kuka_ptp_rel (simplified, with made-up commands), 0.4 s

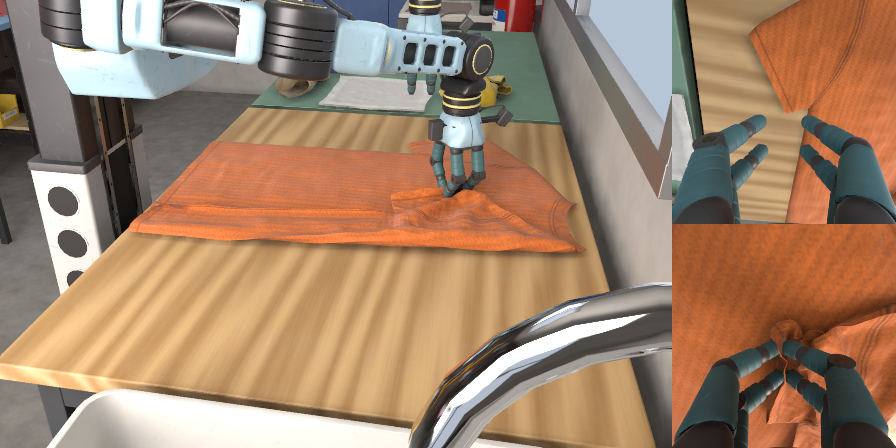R joints 83 -1 -100 51 -90 77 -67, 551 18 866, 2 1 -100, 50 -87 0, 0, tips 19 -9 128, 19 5 127, -19 8 129, -19 -7 128. L joints 104 60 -107 107 -85 84 -37, 465 266 970, 0 0 -100, 13 -99 0, 36, tips 18 26 131, 19 -26 131, -19 -26 131, -19 26 131. Torso joints 703. Base. Camera 561 -1009 1335, -18 86 -47, 98 20 -1

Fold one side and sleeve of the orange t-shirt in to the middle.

R: PTP_REL {A1 3.54, A2 5.92, A3 0.78, A4 10.88, A5 -1.59, A6 -1.51, A7 6.28}
R: SET_index({index_x 0.0, index_y -1.3, index_z 0.1})
L: PTP_REL {A1 -0.01, A2 0.04, A3 0.00, A4 -0.02, A5 0.00, A6 -0.01, A7 -0.06}
